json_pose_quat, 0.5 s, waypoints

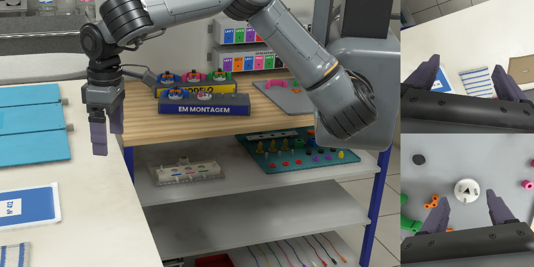R -15 -773 59, 0 0 -100, -48 88 0, 66. L 529 414 306, 0 0 -100, 0 100 0, 94. Base. Camera 190 1344 770, 14 -90 -42, -99 -17 2
{"right": {"position": [-0.015, -0.773, 0.059], "rotation": [0.000, -0.249, 0.969, -0.001], "gripper": 0.066}, "left": {"position": [0.529, 0.414, 0.306], "rotation": [0.000, 0.000, 1.000, 0.000], "gripper": 0.094}, "base": [0.000, 0.000, 0.000]}

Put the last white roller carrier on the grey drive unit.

{"right": {"position": [-0.014, -0.774, 0.017]}}
